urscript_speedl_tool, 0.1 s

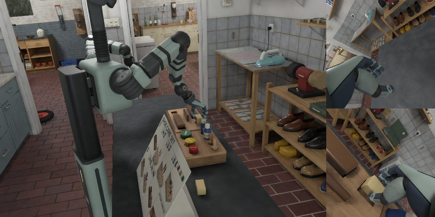R 149 619 1322, -1 100 0, 98 1 18, 29, tips 13 16 104, 17 57 105, 3 57 105, -11 56 103. L -164 525 1698, 0 100 0, -67 0 -74, 41, tips 13 -13 105, 17 -66 105, 3 -66 106, -10 -66 102. Base. Camera 728, -3 39 92, 100 8 0

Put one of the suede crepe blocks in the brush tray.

speedl(in_tool([-0.016, 0.002, 0.008, 0.00, 0.00, 0.00]), a=5) # right
rq_move(211) # right
set_thumb([-0.007, -0.009, 0.007]) # right
set_index([0.003, 0.007, 0.011]) # right
set_middle([0.000, 0.000, 0.000]) # right
set_ring([0.000, 0.000, 0.000]) # right
speedl(in_tool([0.000, 0.000, 0.000, 0.00, 0.00, 0.00]), a=5) # left
rq_move(125) # left
set_thumb([0.000, 0.000, 0.000]) # left
set_index([0.000, 0.000, 0.000]) # left
set_middle([0.000, 0.000, 0.000]) # left
set_ring([0.000, 0.000, 0.000]) # left
set_base([0.000, 0.000, 0.00])
